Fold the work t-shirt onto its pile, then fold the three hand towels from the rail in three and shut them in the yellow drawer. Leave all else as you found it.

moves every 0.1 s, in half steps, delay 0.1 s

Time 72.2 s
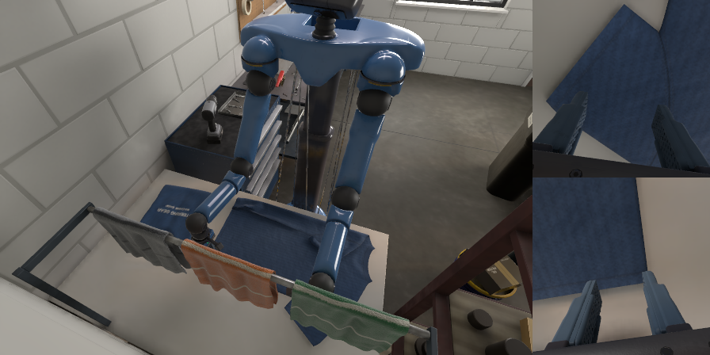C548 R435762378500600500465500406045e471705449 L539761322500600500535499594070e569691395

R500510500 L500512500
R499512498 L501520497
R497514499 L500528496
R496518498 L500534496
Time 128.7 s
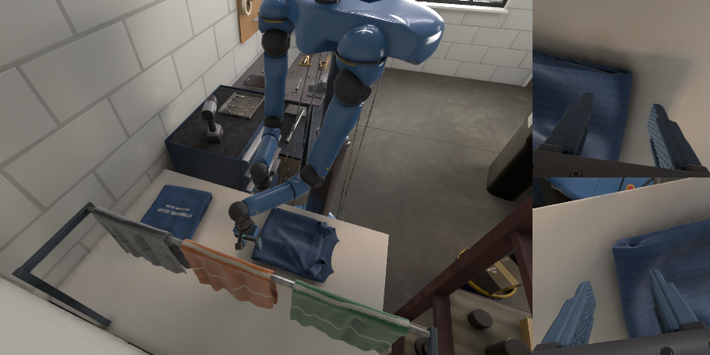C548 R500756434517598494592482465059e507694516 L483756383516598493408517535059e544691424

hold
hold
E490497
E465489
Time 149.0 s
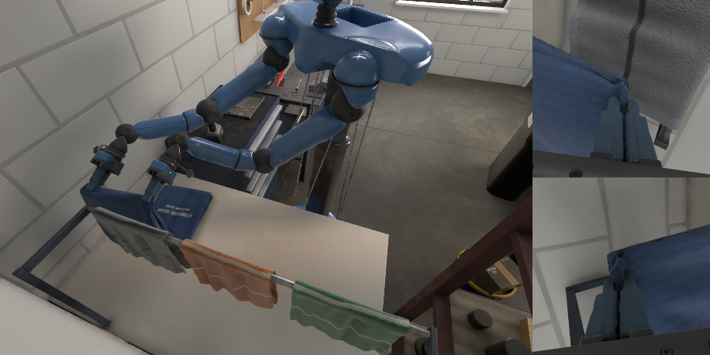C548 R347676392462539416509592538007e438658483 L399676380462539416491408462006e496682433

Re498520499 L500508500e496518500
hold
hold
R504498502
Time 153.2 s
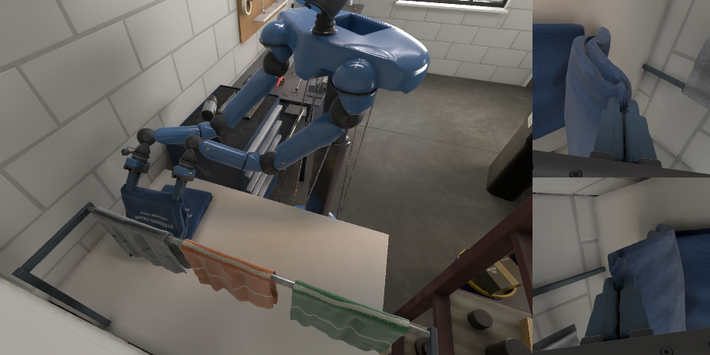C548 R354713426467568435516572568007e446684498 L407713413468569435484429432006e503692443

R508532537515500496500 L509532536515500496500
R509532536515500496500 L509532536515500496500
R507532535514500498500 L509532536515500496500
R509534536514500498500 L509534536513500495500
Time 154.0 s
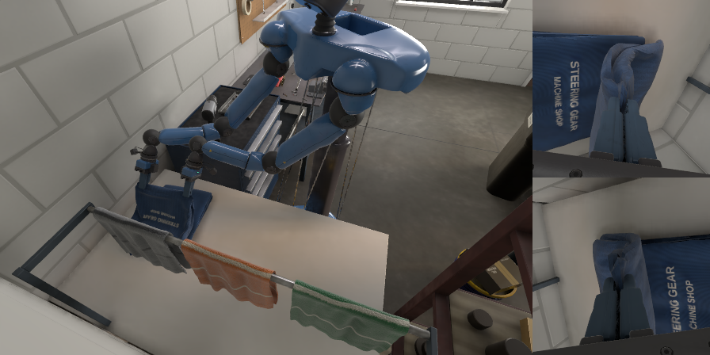C548 R358727441470581450518556581007e448689501 L410727428471582450482444419006e505693445

R507534535514500498500 L509534536512500497500
R508534533514500498500 L509534536515500496500
R510534534515500496500 L508534533515500496500
R510534534515500496500 L508534533512500497500
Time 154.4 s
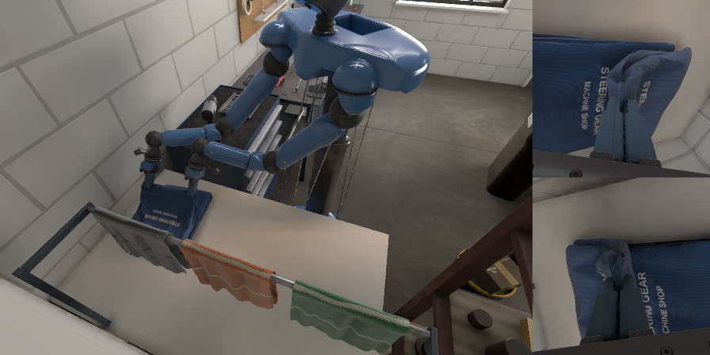C548 R360735449473587459520546586007e450691503 L412735437473588460480454413006e506694446

R508534533512500497500 L510534534512500497500
R507534535512500497500 L510534534514500498500
R507534535515500496500 L507534535514500498500
R507534535515500496500 L507532535513500495500
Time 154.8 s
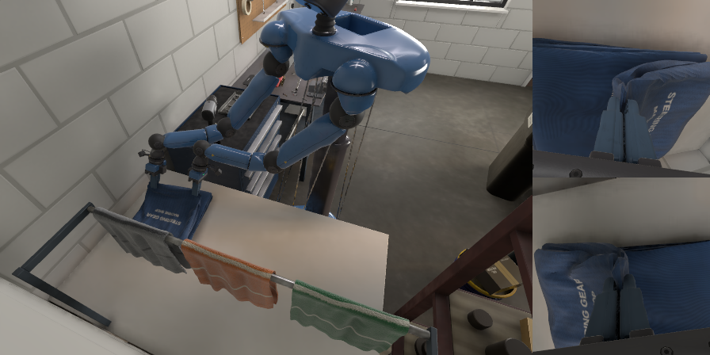C548 R361742456475591467520538590007e451692504 L414742443475591467480462410006e507695447

R507534535514500498500 L508532533513500495500
R508534533512502497500 L508534533514500498500
R507532530512502497500 L509532531514500498500
R507528526512500497500 L507526528512500499500
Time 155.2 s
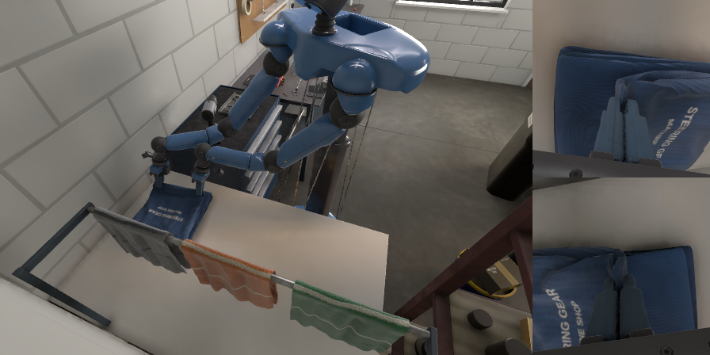C548 R363751464477595478522527594007e451693505 L416751452477595478479473406006e507695448

R506522521510500498500 L506522521508500497500
R504514515507500499500 L504516515507500499500
R502508510 L502508510
hold
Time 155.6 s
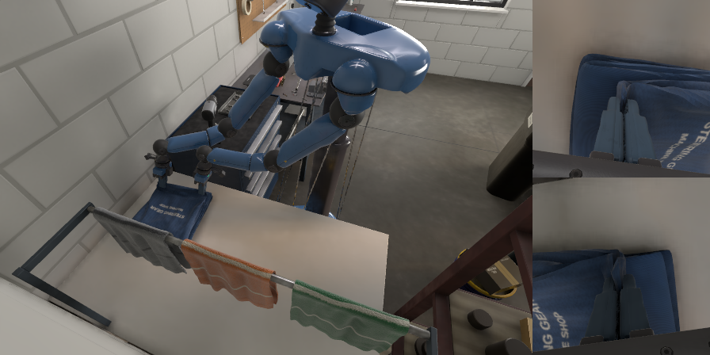C548 R364755468478596483522521595007e452693506 L416755456478596483479479405006e507695448

hold
hold
hold
R500498500
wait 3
R503502504 L504502502501502498500
R505504504502500501500 L505506504
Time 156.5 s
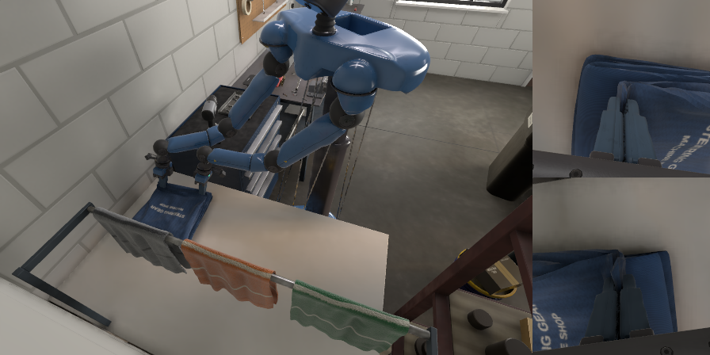C548 R364756468478596484522521595007e452693506 L416756456478596484479479405006e507695448

R505508507 L507510508501502498500
R507510508 L509510509
R510514512 L511512510
R510514512 L510514512
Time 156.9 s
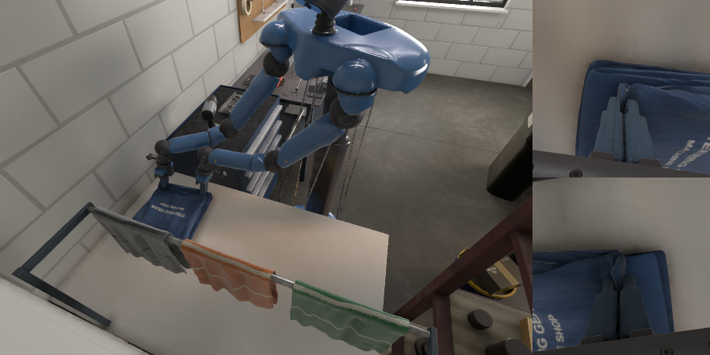C548 R365757469478596484522521595007e453695506 L418757457479596484477479405006e508695449

R510514512 L510514512
R510514512 L511514510
R509514509 L510512507
R505512507501500498515 L506512505500500500516
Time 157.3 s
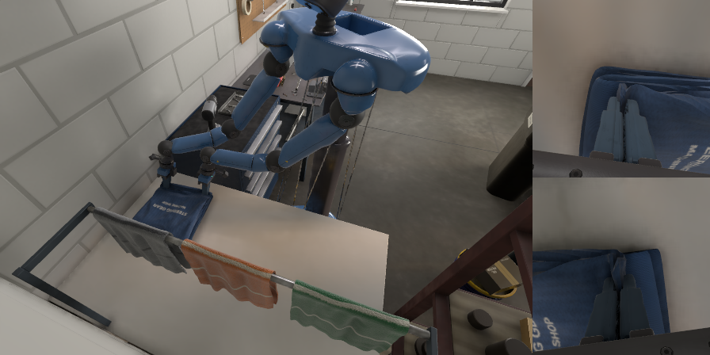C548 R367759471478596484522521595007e455697508 L420760459479596484477479405006e509696450

R504514506
hold
hold
hold
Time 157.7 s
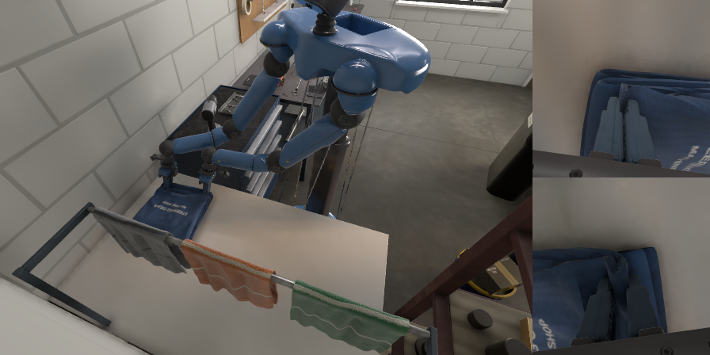C548 R368761472478596484522521595022e456697508 L420760460478596483477478405010e510697450

hold
hold
hold
R500500500
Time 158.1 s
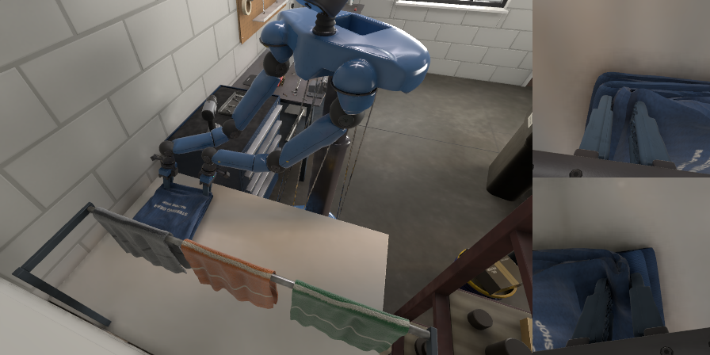C548 R368761472478596484522521595022e456697508 L420761460479596484477479405022e510697450

hold
hold
hold
hold
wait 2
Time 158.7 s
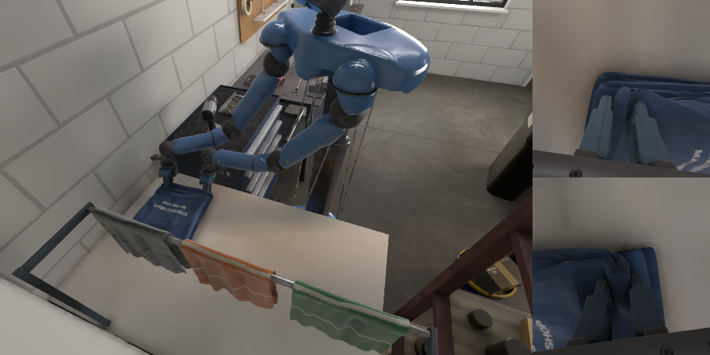C548 R368761472478596484522521595022e456697508 L420761460479596484477479405022e510697450

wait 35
R500500500500500500503 L500500500501500498504
R502498505504500500500 L502498505505500498500
R503496512510500498508 L503496512510500498508
R505494518515500496500 L505494518514500498500
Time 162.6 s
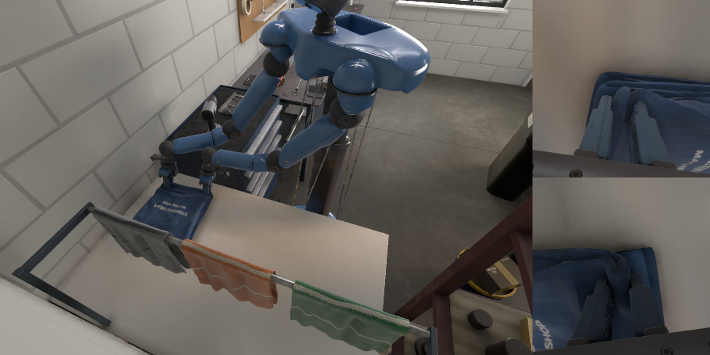C548 R368761473479597486522518596029e456697508 L421761461480597487477482404027e510697450

R505492522518500495503 L505490522518500495503
R505486522520500496500 L506486521521500494500
R505480518520500496500 L505480518518500495500
R504476511512500497500 L505476513512500497500
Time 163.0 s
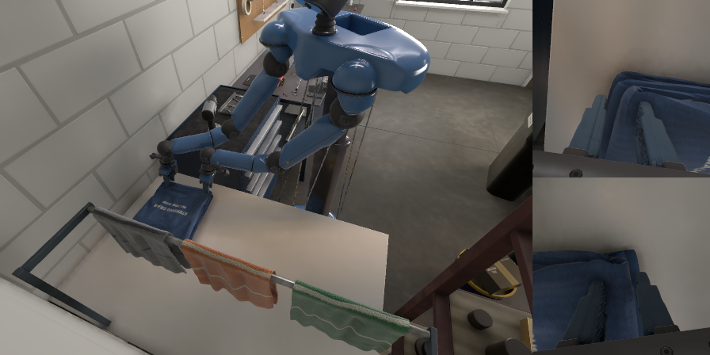C548 R369758478482598499523505597033e454696506 L422759465483598500477496403033e510697448

R502474505505500498500 L501474507
R502472501 L500472500
R501470498 L499472497500500500503
R498472495 L500472496
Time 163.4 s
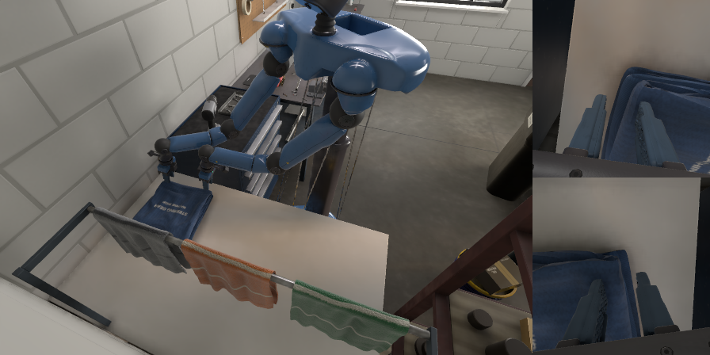C548 R369753479483598504523500597033e454695506 L422754467483599504477500403033e510697448

R497474492497500501503 L497472492497500501500
R497472488495500502500 L497474488495500502500
R499474488496500500500 L497474488495500502500
R498476490496500500500 L498476490496500500500
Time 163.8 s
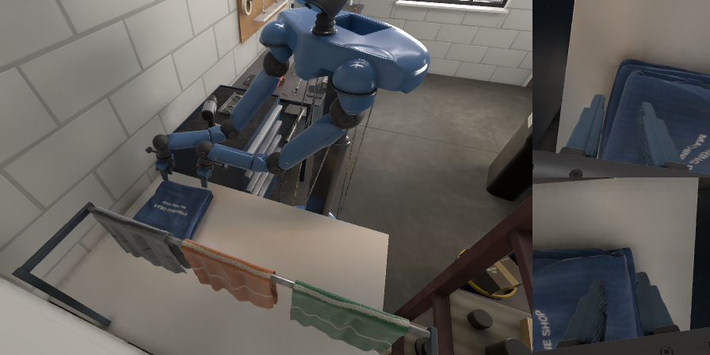C548 R369747477482598501523503597036e454695505 L421747465483598501476497403036e509697447

R498478490495500502500 L498478490496500500500
R497482492495500502500 L498484490496500500500
R499488493 L499488493496500500500
R499494497 L499492497
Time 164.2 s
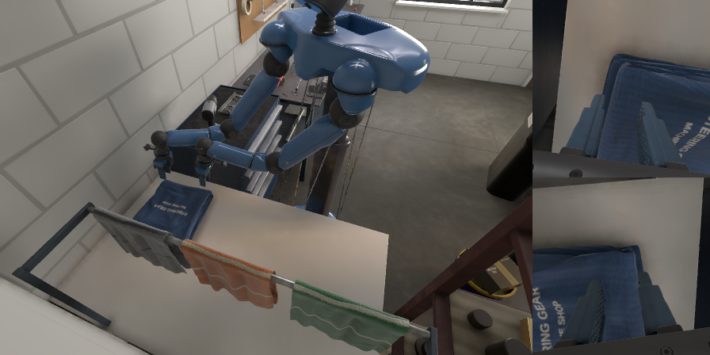C548 R368743475481598498522506597036e453695505 L421743463482598499476494403036e509696447

hold
hold
hold
B500500504
B499500515
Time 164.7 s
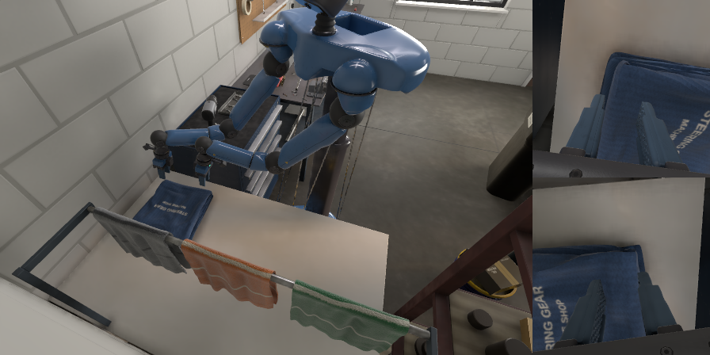C548 R368742474481598498522507597036e453694505 L421742462482598497477493403036e509696447

B499499531
B499498546
R502498496500500500500 B500498558
B499498565
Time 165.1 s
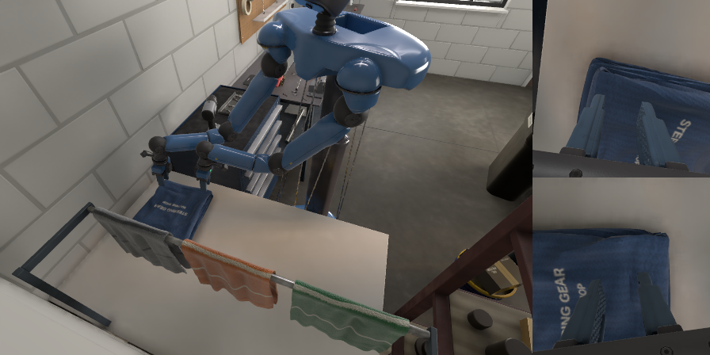C548 R370742459482598496514507599036e452694497 L424742452483598496485493401036e512696444

B499498567
B499498564
B499498558
B499498548
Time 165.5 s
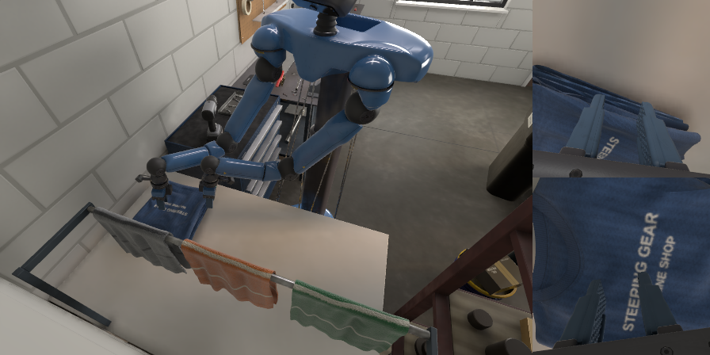C548 R382742420483598492492507599036e454694473 L436742424484598492507493400036e525696437

B500499535
B500499519
hold
hold
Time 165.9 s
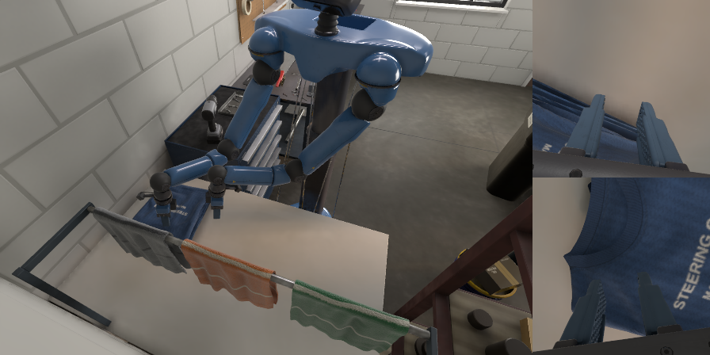C548 R389742405484598491483507598036e455694466 L442742414485598491516493402036e529696435

hold
hold
hold
hold
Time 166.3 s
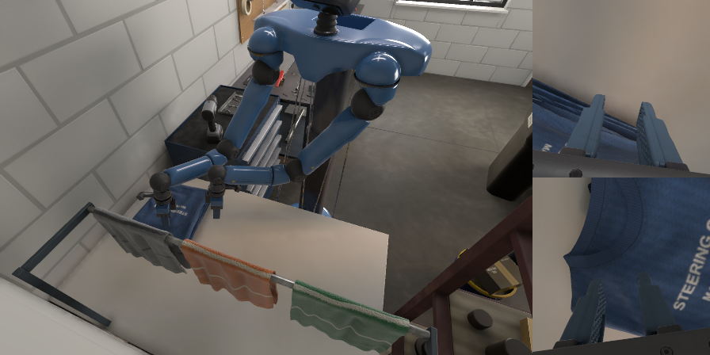C548 R389742406484598490483507598036e455694467 L442742415485598491516493402036e529696435

R498498494495502504500 L496500493500504506500
R494498490490502506500 L489500488498508513500
R494496484484502509500 L486498481496512520500
R493492480481504511500 L483494475494516524500
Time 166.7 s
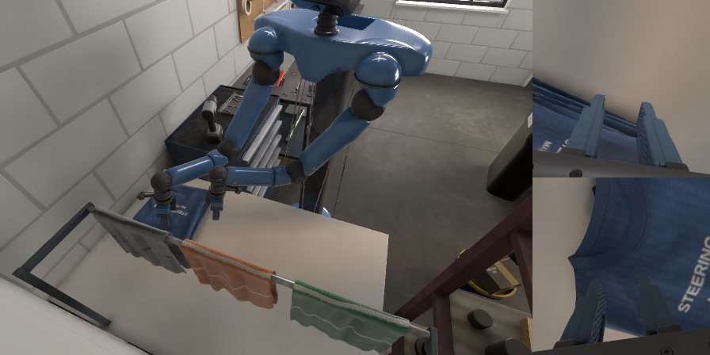C548 R389742404481597487484510598036e456695467 L441742413480598491513493401036e530697435

R493490477478506514500 L482494468491518526500
R493486474475506514500 L480490465490520528500
R493484474475506514500 L481486466488520529500
R493482474475506514500 L483482465485518529500
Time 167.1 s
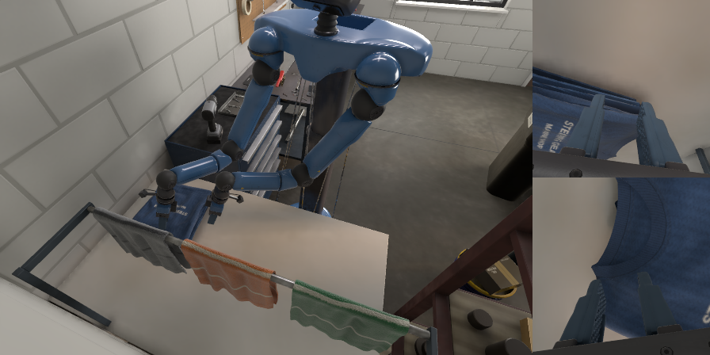C548 R387739398470591470486527595036e461700472 L436740405458590489500488401036e538702433

R495480476474504512500 L483478465482518529500
R495476476472504514500 L484474463481516530500
R496472477472506514500 L485472465480516528500
R499470477472506511500 L488470465478514527500
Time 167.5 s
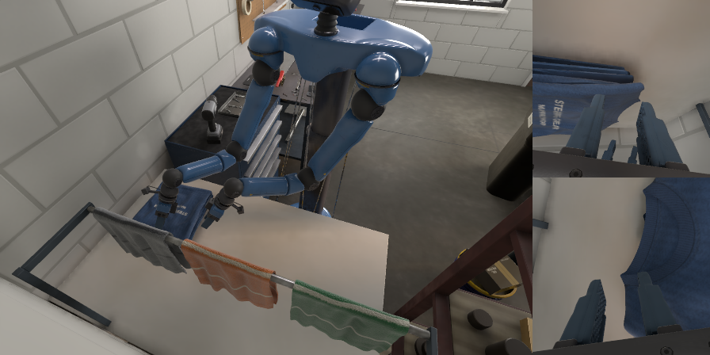C548 R385735393460579454486544589036e465704476 L432736398437577485491473404036e544706432

R499468477472504511500 L488466468478512527500
R499466477472504511500 L488464468475512527500
R499464477473506508500 L489460470474510525500
R499462480473504508500 L492458470473508524500
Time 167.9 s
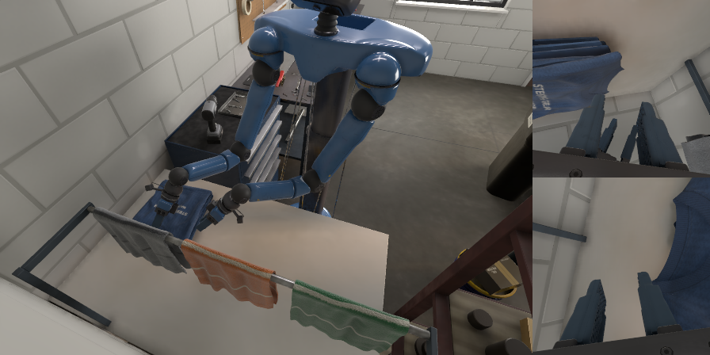C548 R385728388453567442485559580036e468706478 L430729391424561480489457410036e548707431

R500458482473504508500 L493454471473508524500
R501458483473504508500 L493454474472508522500
R501458483473504508500 L495452476470506523500
R498456483473504508500 L495448476470504523500
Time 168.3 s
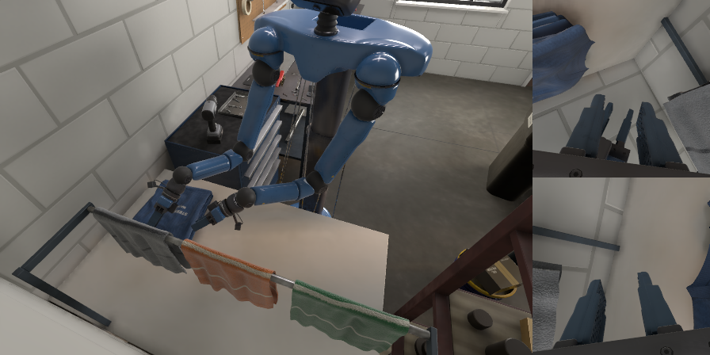C548 R385720384447551432484573566036e470708480 L428719385413542475492438422036e551709431

R498454483473504508500 L496446480470502523500
R498454486471504507500 L496444483469500522500
R498452486473504505500 L495442486470498521500
R497450487473504505503 L497440487470498521503
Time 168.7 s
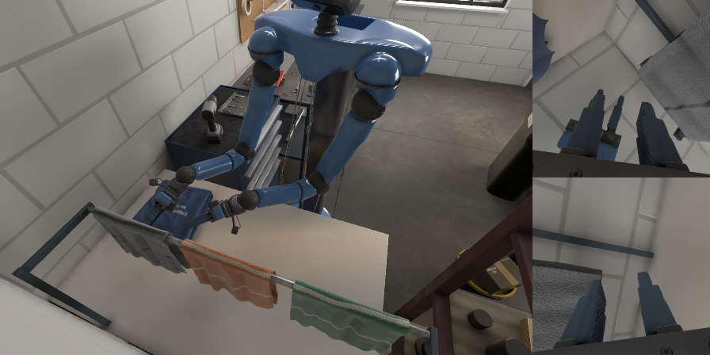C548 R384710380443532425481585550036e472709481 L427707380407520469503421439036e553710431

R497450487473502505500 L499442487469496522500
R499452487471502504500 L501444486467494520500
R502452487471502504500 L501448486469492519500
R504454489471502504503 L501450483470490518500
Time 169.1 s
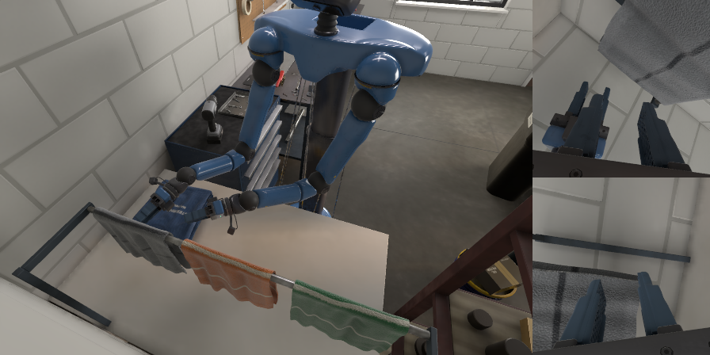C548 R384699378440514421479593532036e472709481 L427695377407497464518410460039e553710431

R504456489471502504500 L504456480469488516500
R504458489471502504500 L506460479469486516500
R505464490473500502500 L503468479474484512500
R505470493476500500500 L503474479477484510500
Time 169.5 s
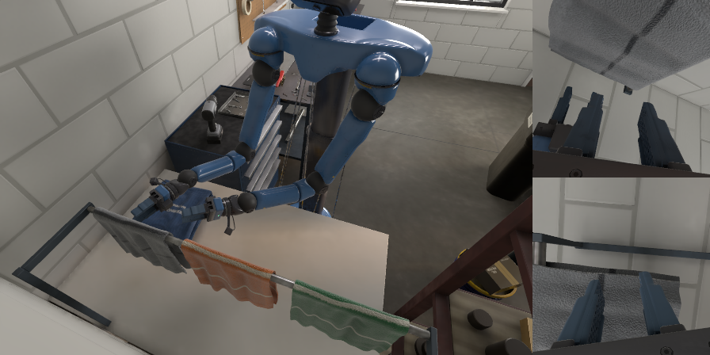C548 R385688375439493421477597509039e472708479 L427684372413474459534407486039e550708430

R505472493476500500500 L506480476478482508500
R506470492474500501500 L506480473478478508500
R508468491473500500500 L506480471475474508500
R506468489472500498500 L506484471476472505500
